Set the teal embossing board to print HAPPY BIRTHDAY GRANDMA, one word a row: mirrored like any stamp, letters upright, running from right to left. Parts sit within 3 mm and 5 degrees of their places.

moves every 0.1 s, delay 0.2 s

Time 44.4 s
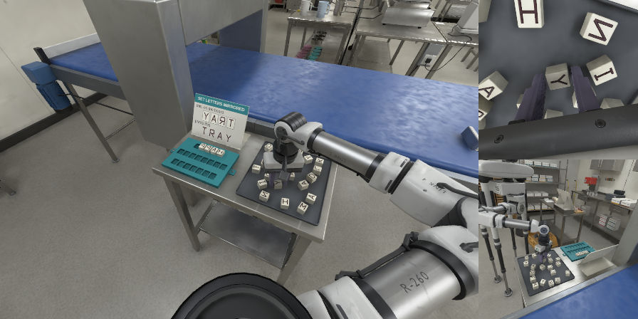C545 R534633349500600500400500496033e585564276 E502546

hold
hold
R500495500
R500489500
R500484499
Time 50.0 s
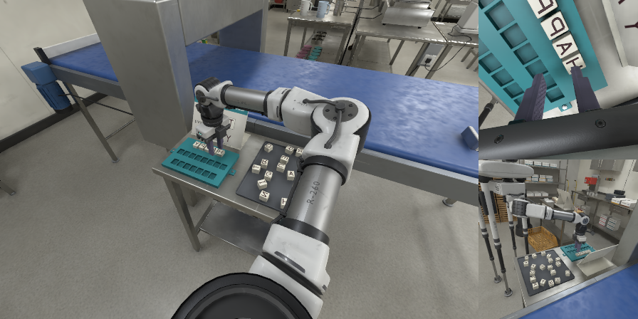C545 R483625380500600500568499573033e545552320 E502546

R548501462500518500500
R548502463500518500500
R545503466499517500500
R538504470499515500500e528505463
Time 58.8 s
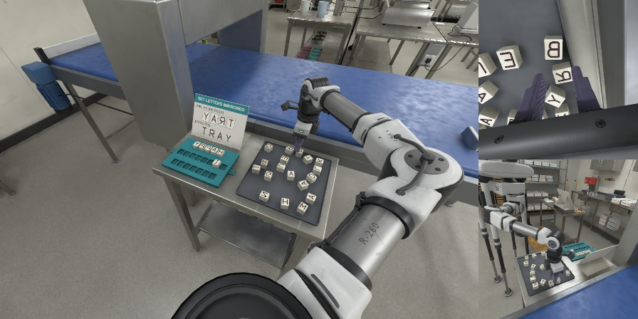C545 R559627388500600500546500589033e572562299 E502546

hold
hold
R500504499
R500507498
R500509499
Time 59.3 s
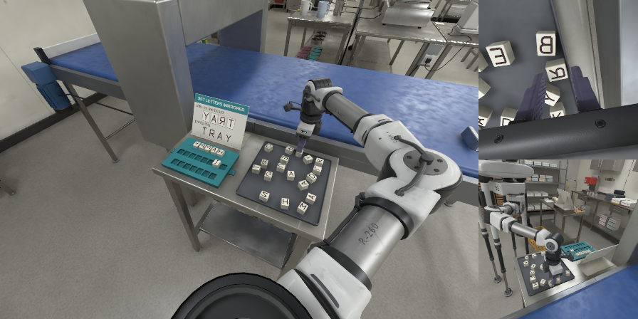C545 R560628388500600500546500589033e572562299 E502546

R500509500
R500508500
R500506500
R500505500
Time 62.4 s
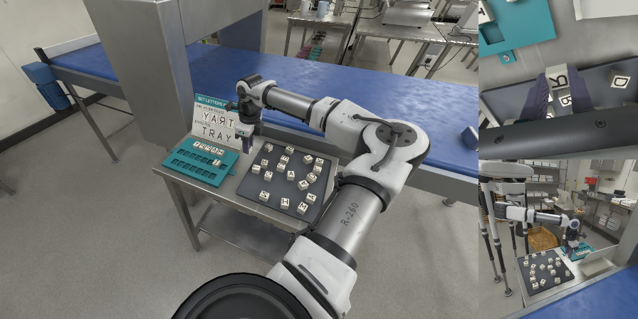C545 R506622380500600500545500589025e562555308 E502546

R447502492
R459503494
R471504496500499501500
R483507498
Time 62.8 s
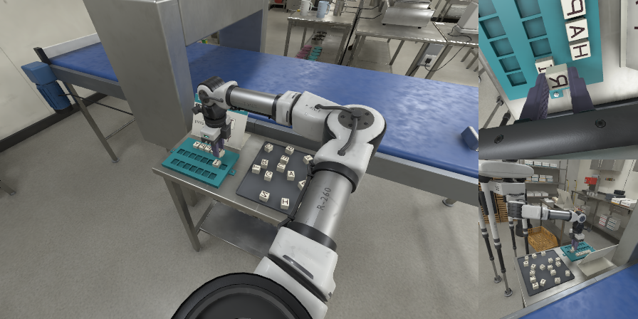C545 R481623377501600500544500590025e550554318 E502546

R493511499
R499510499
R500505500
hold
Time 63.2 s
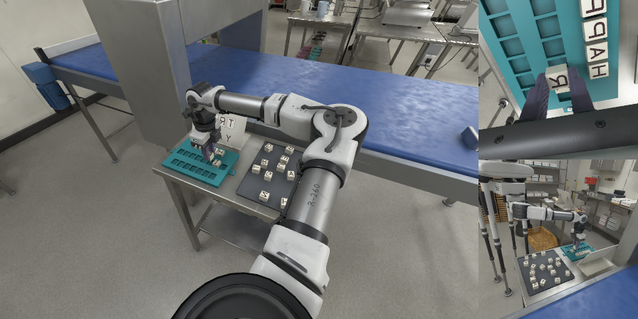C545 R475626376500600500543500590025e545556321 E502546

hold
hold
R501505500500501500500
R501510500
R500511500
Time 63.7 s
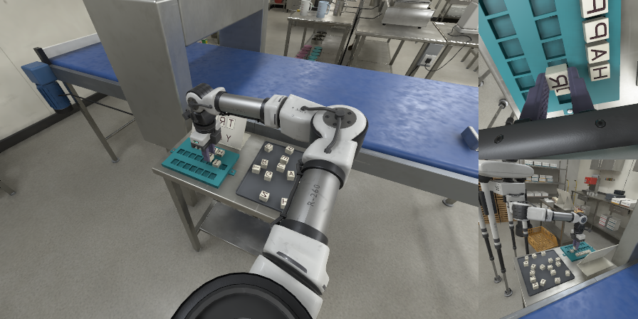C545 R475627376500600500543500590025e546556321 E502546

R500508500
R500507500
R500506500
R500505500
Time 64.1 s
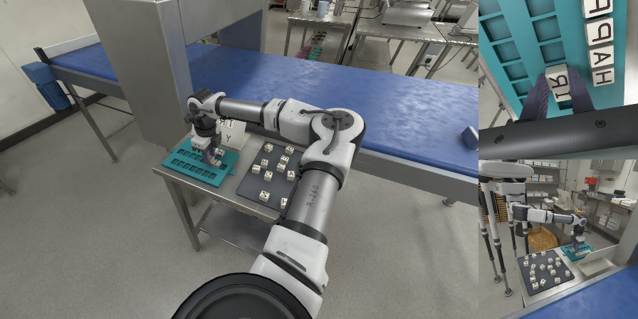C545 R475631376500600500544500590025e546558321 E502546

R500504500
hold
hold
R500501500500500500510
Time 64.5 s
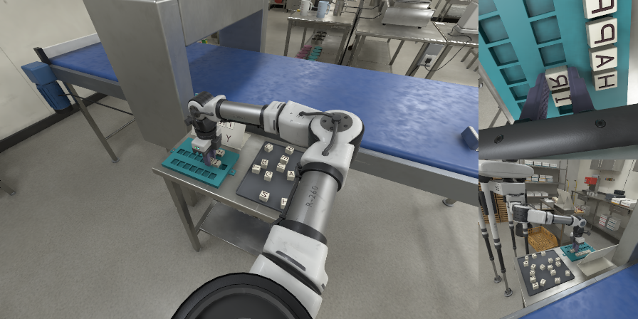C545 R475633376500600500544500590025e546559322 E502546

R500501500500500500508
hold
hold
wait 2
R500496500
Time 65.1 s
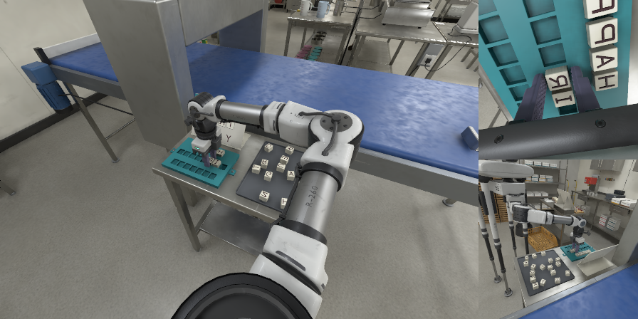C545 R475633376500600500544500590033e546559322 E502546

R500489500
R504486501500498500500
R511488502500495500500
R522491505500490500500
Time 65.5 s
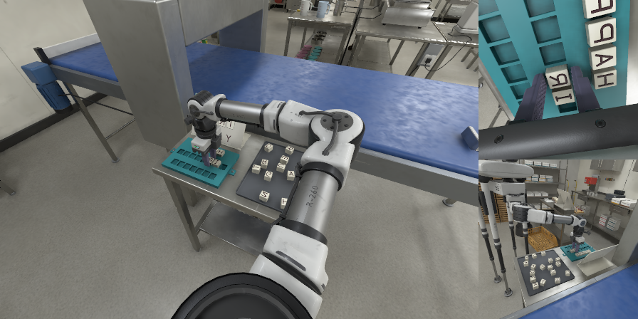C545 R475631376500600500544500590033e546558321 E502546

R532493507500484500500
R543494509500479500500
R552494511500475499500
R557495512500472499500
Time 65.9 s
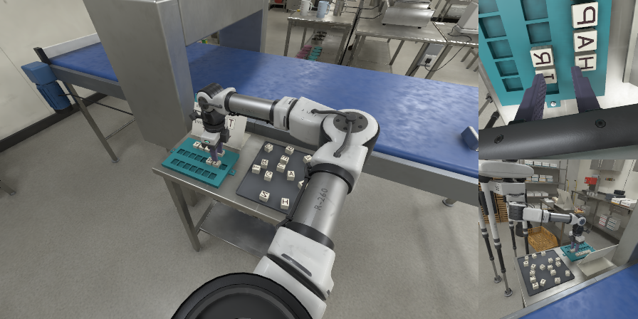C545 R484627378500600500530500595033e551557318 E502546

R559497512500471499500
R559499513500470500500
R559499513500470500500
R558500512500471499500
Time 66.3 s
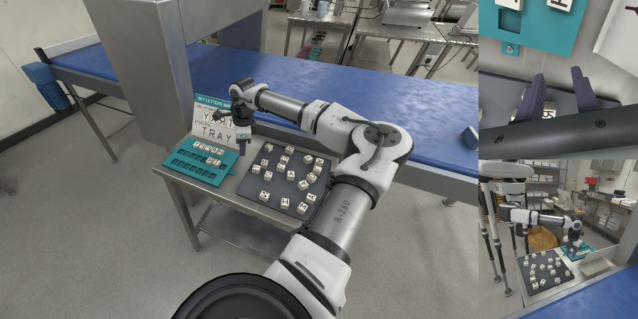C545 R508625382500600500491500600033e561558310 E502546

R558502512501471499500
R555504512501473499500
R548504510500476499500
R536505508500481499500
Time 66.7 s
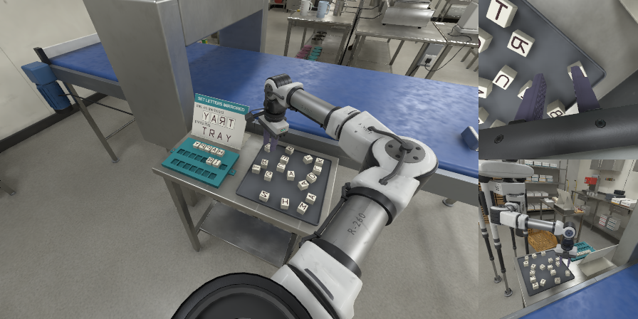C545 R533625387499600500449500586033e568562304 E502546

R525507506500487499500
R515506503500492499500
R507503501
hold
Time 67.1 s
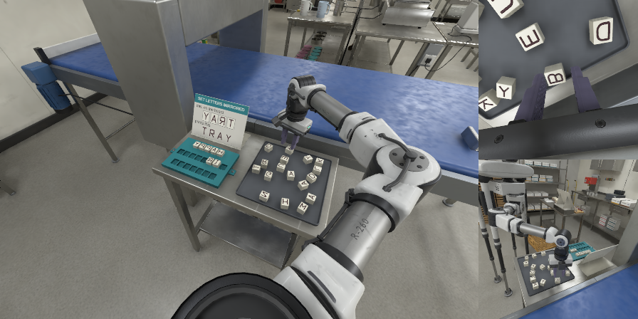C545 R550627391500600500427500568033e569565303 E502546

hold
hold
R499505501
R499510501
R500511500
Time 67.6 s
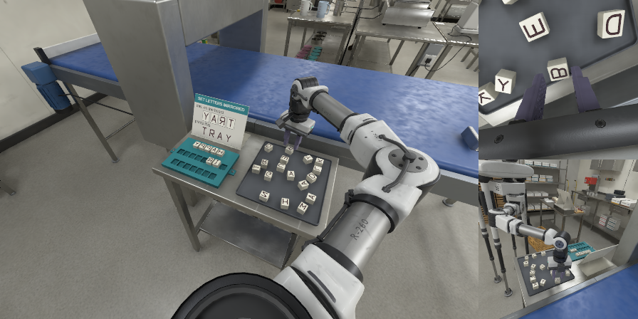C545 R551628391500600500425500566033e569565303 E502546

R500509500
R500507500
R500505500
hold
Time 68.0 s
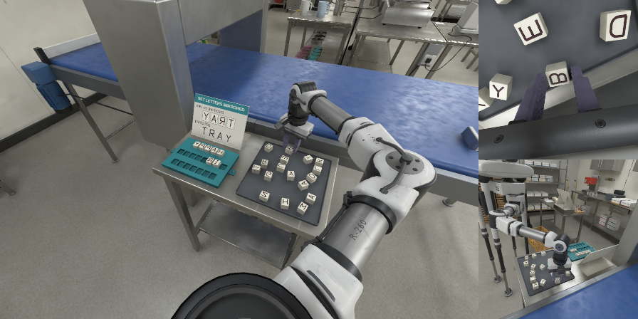C545 R551632391500600500425500566033e569567303 E502546

R500501500
hold
hold
R500500500500500500467
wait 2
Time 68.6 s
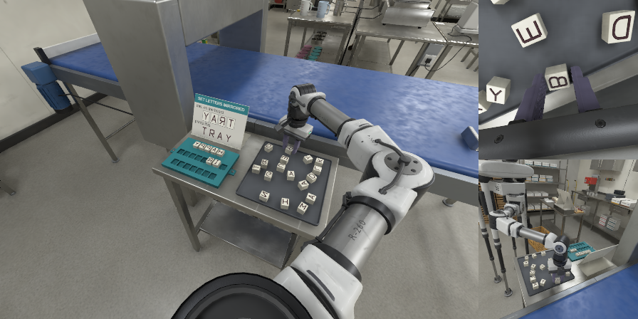C545 R551634391500600500425500566033e569568303 E502546

hold
R500499500
R500494500
R500489500
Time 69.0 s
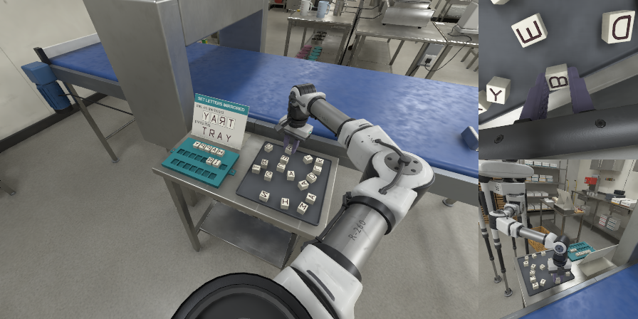C545 R551634391500600500425500566025e569568303 E502546

R500485500
R499484499
R493486497500504500500
R484490495500509500500
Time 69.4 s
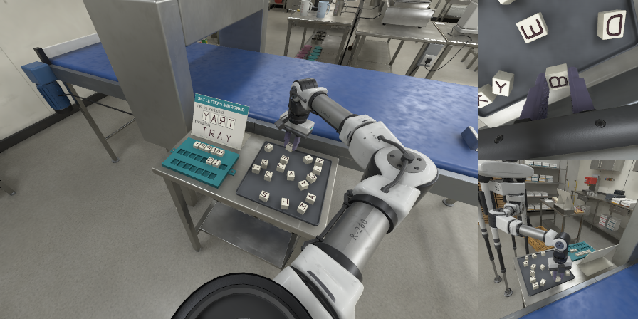C545 R551630391500600500425500566025e569566303 E502546

R473493491500516501500
R463494487500522501500
R452494484500528501500
R444494481500532501500
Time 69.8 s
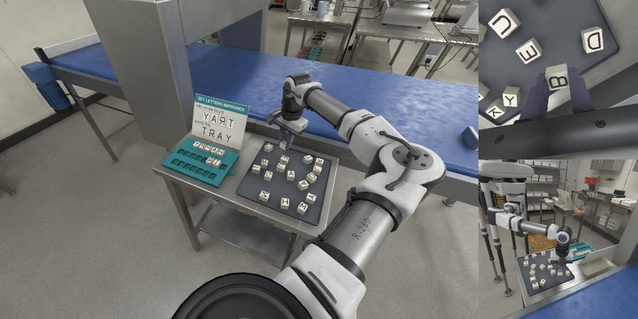C545 R543625388500600500438500578025e569563302 E502546

R441496480499535501500
R440497480499535501500
R440499479499535501500
R442500480500535500500
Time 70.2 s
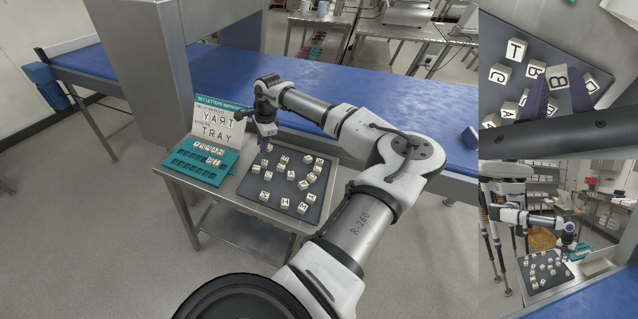C545 R519622380500600500481500598025e567558304 E502546

R449501482500531500500
R457502485500525501500
R469504489500519501500e489501510
R479505493500513501500
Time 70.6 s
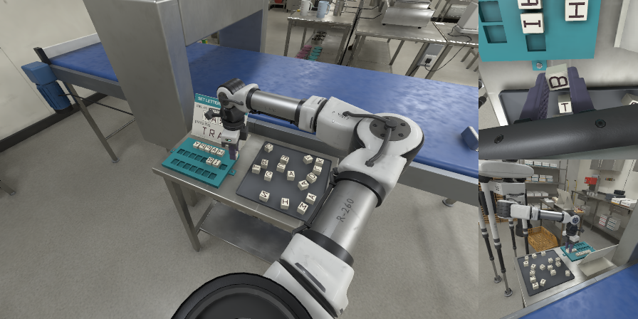C545 R495622373501600500528500596025e560553310 E502546

R489509497500507501500
R496511499
R500508500
hold
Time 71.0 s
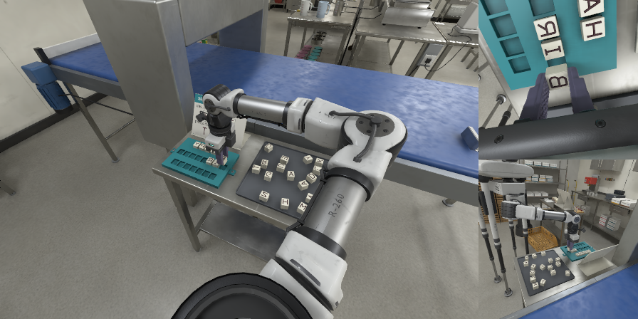C545 R487626370500600500544500590025e556554313 E502546

hold
hold
R500505500
R500510499499500499500
R500510499
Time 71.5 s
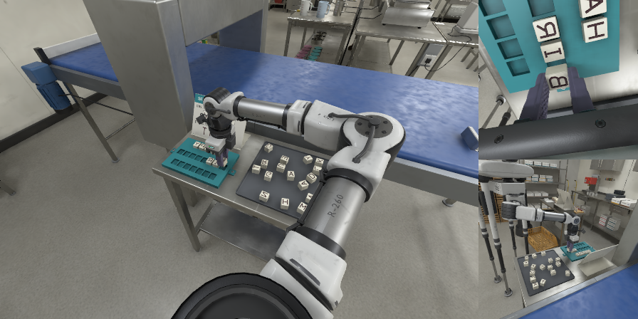C545 R487627370500600500544500590025e556555313 E502546

R500508500
R500507500
R500506500
R500505500
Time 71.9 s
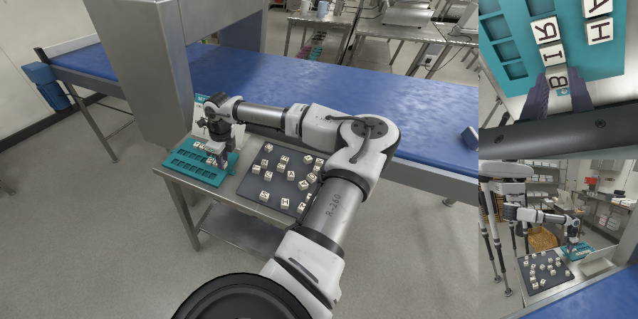C545 R487631370501600499544500590025e556557314 E502546

R500504500
hold
hold
R500500500500500500510
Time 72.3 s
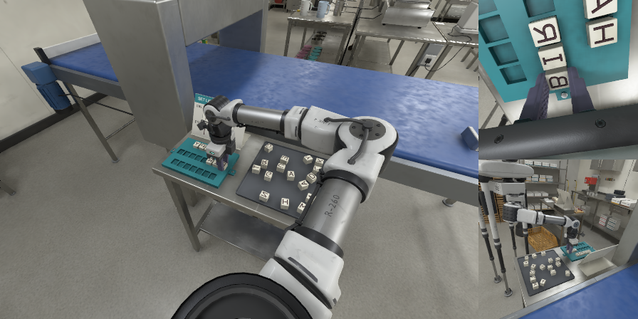C545 R487633370501600499544500590025e556558314 E502546

R500500500500500500508
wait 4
R500499500
R500493500
R501487500500499500500
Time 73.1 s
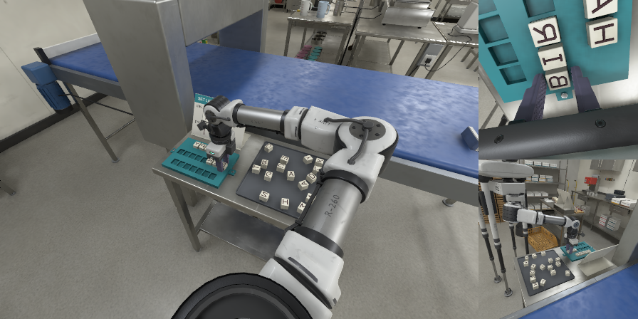C545 R487633370501600499544500590033e556558315 E502546

R504486500500494500500
R508490499500488500500
R513492499500480500500
R517493498500472500500
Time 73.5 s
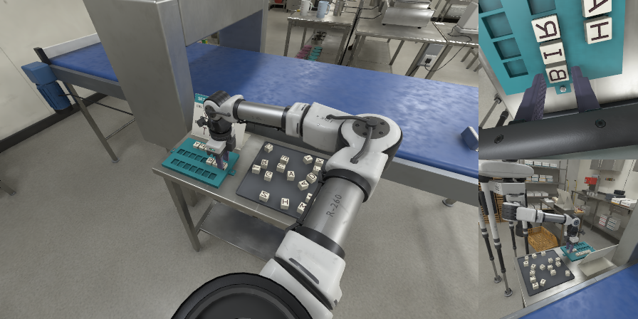C545 R488629370501600500540500592033e556556314 E502546

R522494497500463500500
R526496497500458500500
R528497497500455499500
R528499497500454499500
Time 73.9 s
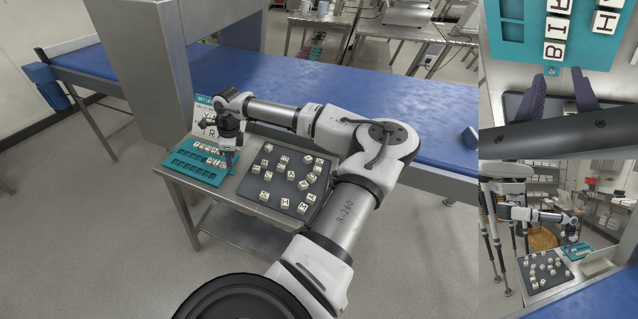C545 R495626369500600500501500600033e561556309 E502546

R528500497500454500500
R527502497500456500500
R524504497500461499500
R520505498500467499500
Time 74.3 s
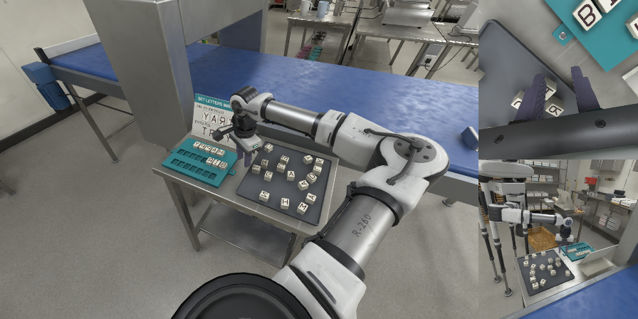C545 R507625367500600500438500578033e569559302 E502546

R515506499500476500500
R510507499500484500500
R505505499500491500500
hold
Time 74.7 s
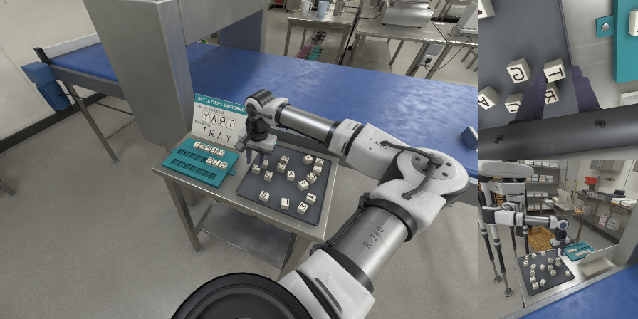C545 R516627366500600500408500540033e573562297 E502546

hold
hold
R499503502500501499500
R499507503
R499509502
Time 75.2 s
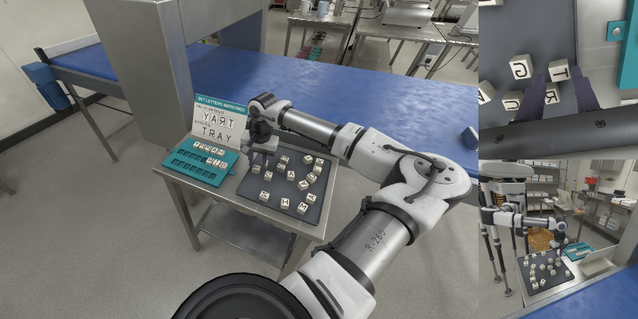C545 R517628366500600500405500532033e574563296 E502546

R500508500
R500507500
R500506500
R500504500
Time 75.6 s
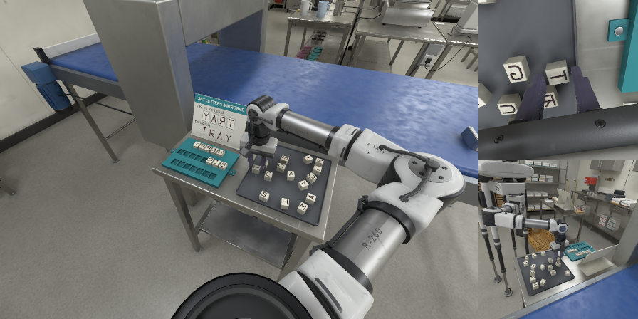C545 R517631367500600500406500533033e573564297 E502546

R500503500
hold
hold
hold
